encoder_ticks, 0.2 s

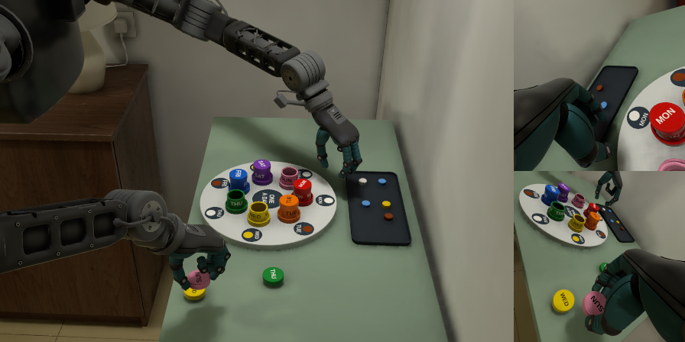R joints 45 87 -85 137 39 -32 29, 338 -246 83, -1 -1 -100, 76 65 -1, 34, tips 15 21 124, 24 69 126, 6 69 126, -10 41 60. L joints 47 38 -64 92 49 -52 15, 585 117 68, 0 0 -100, -82 58 0, 34, tips 15 -22 124, 24 -71 125, 6 -71 125, -10 -40 66. Torso joints 475. Base. Camera 493 -952 799, -6 82 -57, 100 7 -1
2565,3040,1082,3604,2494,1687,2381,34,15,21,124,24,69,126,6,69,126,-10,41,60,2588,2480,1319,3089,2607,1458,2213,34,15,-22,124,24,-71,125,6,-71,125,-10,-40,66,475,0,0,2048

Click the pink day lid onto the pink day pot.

2617,2927,1069,3596,2462,1587,2453,19,15,27,123,23,66,125,6,66,125,-10,41,60,2642,2373,1304,2897,2713,1499,2026,34,15,-22,124,24,-71,125,6,-72,125,-10,-40,66,476,0,0,2048
